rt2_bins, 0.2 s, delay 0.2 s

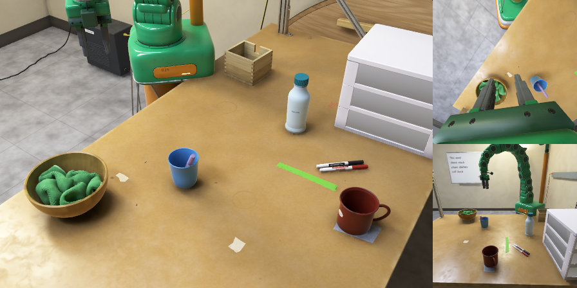R 548 -165 1084, -6 -1 -100, -8 100 -1, 42. Camera 1558 -22 1568, -77 11 -63, 16 99 -1

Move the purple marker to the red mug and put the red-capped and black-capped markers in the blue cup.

0 154 152 114 128 133 138 142
